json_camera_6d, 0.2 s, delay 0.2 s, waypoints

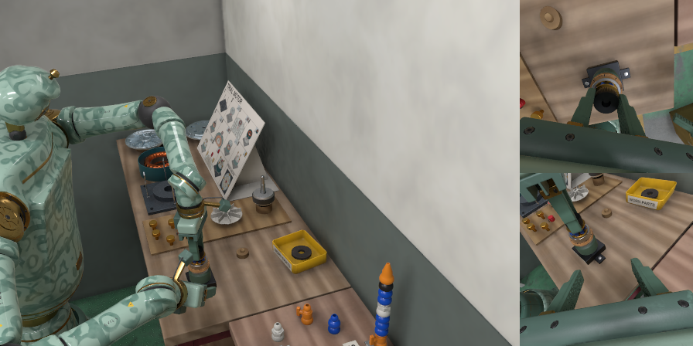R -153 276 1268, 27 12 96, 95 11 -28, 74. L -163 203 1383, 6 86 50, -15 50 -85, 34. Camera 973, -4 -86 -50
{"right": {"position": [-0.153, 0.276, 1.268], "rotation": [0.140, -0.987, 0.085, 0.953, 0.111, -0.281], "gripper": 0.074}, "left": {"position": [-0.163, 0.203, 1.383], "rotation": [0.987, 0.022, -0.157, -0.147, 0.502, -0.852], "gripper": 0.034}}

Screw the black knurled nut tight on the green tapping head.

{"right": {"position": [-0.153, 0.276, 1.268], "rotation": [0.145, -0.985, 0.092, 0.950, 0.113, -0.291], "gripper": 0.074}, "left": {"position": [-0.162, 0.202, 1.383], "rotation": [0.988, 0.019, -0.155, -0.143, 0.517, -0.844], "gripper": 0.050}}
